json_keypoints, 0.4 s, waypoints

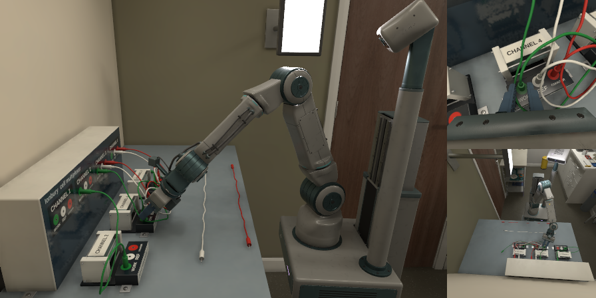R 604 139 52, 64 -17 -75, -26 -97 -1, 20. Base. Camera 344 945 530, 4 -95 -32, -100 -5 2
{"arm": {"points": [526.7, 158.8, 142.2, 609.0, 158.1, 52.5, 598.7, 119.6, 52.2]}, "base": [0.0, 0.0, 0.000]}

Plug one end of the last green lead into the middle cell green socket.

{"arm": {"points": [497.5, 164.5, 184.6, 578.9, 163.3, 94.2, 567.9, 124.9, 93.7]}}
